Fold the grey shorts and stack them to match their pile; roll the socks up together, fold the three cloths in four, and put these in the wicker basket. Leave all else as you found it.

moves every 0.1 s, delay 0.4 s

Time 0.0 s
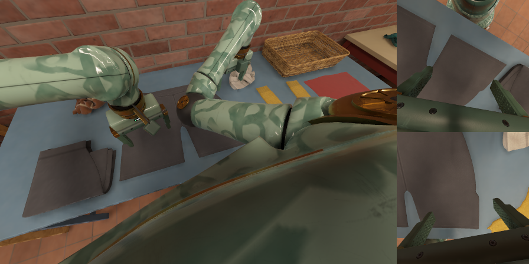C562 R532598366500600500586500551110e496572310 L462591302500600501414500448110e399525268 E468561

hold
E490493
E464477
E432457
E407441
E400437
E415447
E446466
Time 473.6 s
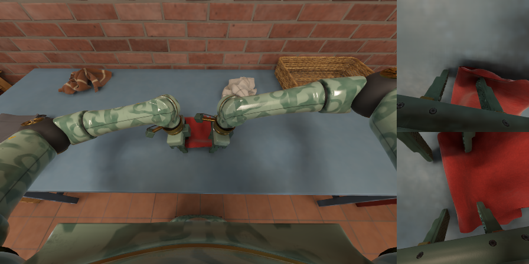C556 R512621321479598504502497600053e590543304 L487621320521598502502497600053e406568298 E500556

hold
hold
hold
hold
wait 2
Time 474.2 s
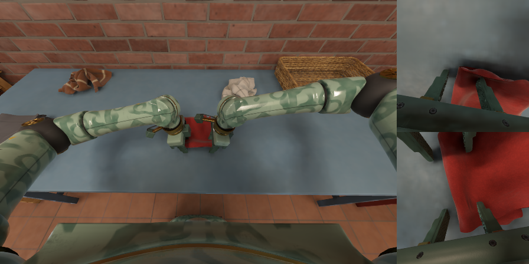C556 R512622321479598504502497600053e590543304 L487622320521598503502497600053e406569298 E500556

R500501500 L500501499
hold
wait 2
L500501500
hold
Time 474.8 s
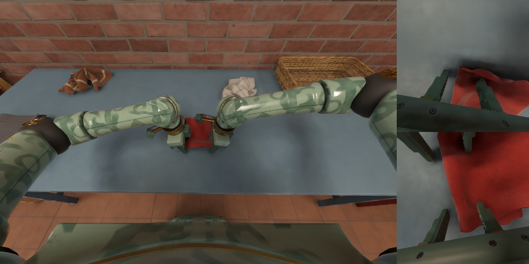C556 R512622321479598504502496600053e590543304 L487622320521598503502497600053e406569298 E500556

hold
hold
hold
R500501499 L500501500
R500502499 L500502500
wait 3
R500502500499500500493 L500501500500500500493
R500502501499500500486 L500501501500500500487
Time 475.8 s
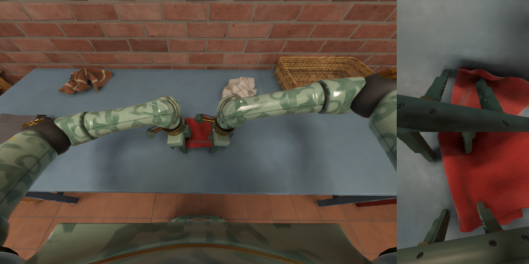C556 R512622321479598504502496600053e590543304 L487622320521598503502497600053e406569298 E500556

R500502502 L500501502
R500502501499500500494 L500501502499500500490
R500502502 L500501503500500500490
R500502502500500500490 L500501503500500500494
R500502502500500500490 L499501503
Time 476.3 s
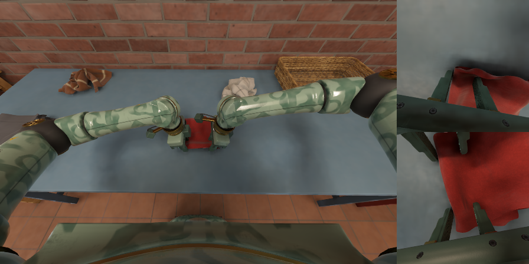C556 R512622321479598504502496600039e590543304 L487622321521598503502496600039e406569297 E500556

R501502502499500500493 L499501503500500500492
R501502502 L500501503
R501502503500500500492 L500501503500500500493
R501502503 L499501503
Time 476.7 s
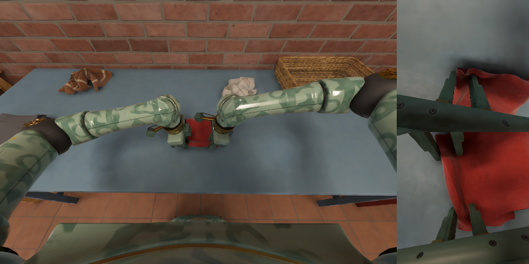C556 R512622322479598504502496600024e590543304 L487622322521598503502497600025e406569298 E500556

R501502503500500500494 L500501503500500500497
R500502503500500499494 L500501503
R501502503 L499501503500499501495
R501502503500500500500 L499501503
